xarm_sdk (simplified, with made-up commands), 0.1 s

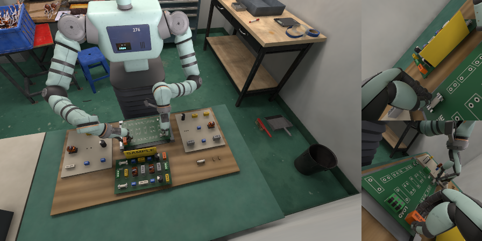R 456 -104 57, -1 1 -100, 0 100 1, 11, tips 12 28 104, 20 51 105, 6 51 105. L 460 86 66, 0 0 -100, -100 0 0, 0, tips 12 -35 104, 20 -40 105, 5 -43 105. Base. Camera 897 32 757, -57 17 -80, 23 97 5
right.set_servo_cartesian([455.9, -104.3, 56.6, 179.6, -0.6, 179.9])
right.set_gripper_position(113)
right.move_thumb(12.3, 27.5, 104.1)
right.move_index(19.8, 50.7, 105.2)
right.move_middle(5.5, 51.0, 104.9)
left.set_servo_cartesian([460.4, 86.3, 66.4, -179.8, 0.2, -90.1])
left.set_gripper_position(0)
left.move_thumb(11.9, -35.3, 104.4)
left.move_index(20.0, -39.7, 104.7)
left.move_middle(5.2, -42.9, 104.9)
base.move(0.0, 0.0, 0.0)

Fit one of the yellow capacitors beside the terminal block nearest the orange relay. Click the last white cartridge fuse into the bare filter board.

right.set_servo_cartesian([455.9, -103.6, 55.1, 179.6, -0.6, 179.9])
right.set_gripper_position(106)
right.move_thumb(12.3, 26.6, 104.1)
right.move_index(19.8, 51.7, 105.2)
right.move_middle(5.5, 52.0, 104.9)
left.set_servo_cartesian([485.3, 107.8, 79.0, -179.8, 0.3, -90.0])
left.set_gripper_position(132)
left.move_thumb(13.0, -24.3, 104.4)
left.move_index(20.0, -52.7, 104.7)
left.move_middle(5.2, -54.9, 104.9)
